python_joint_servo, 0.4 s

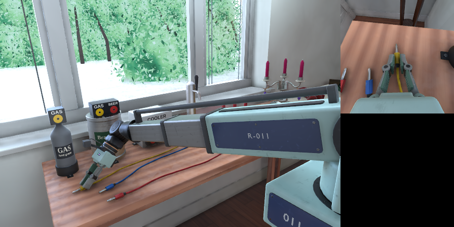R joints 76 77 137 164 49 -78 -98, 401 -684 800, 73 14 -67, 19 -98 0, 13. Torso joints 639. Base. Camera 502 115 1269, -49 -82 -29, -85 52 -5
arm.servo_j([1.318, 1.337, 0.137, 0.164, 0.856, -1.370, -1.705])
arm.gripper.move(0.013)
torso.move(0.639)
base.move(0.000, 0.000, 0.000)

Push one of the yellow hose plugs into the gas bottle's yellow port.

arm.servo_j([1.313, 1.366, 0.128, 0.155, 0.857, -1.320, -1.622])
arm.gripper.move(0.000)
